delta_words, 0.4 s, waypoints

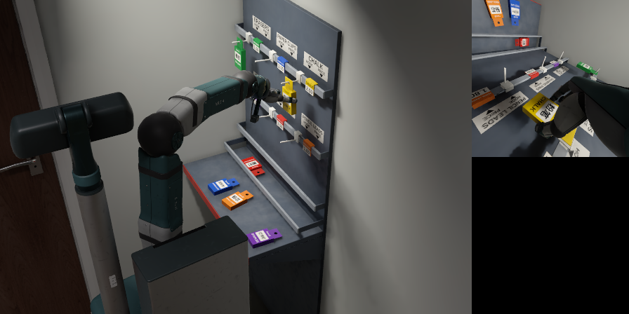R 129 830 1505, 87 41 27, -40 28 87, 32, tips 15 15 124, 15 80 125, 6 44 63. Base. Camera 1287, -2 57 82, 100 3 0

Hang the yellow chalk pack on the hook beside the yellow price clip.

R tipaway 0 open 4t500497500i500504500m500500500 B500500500
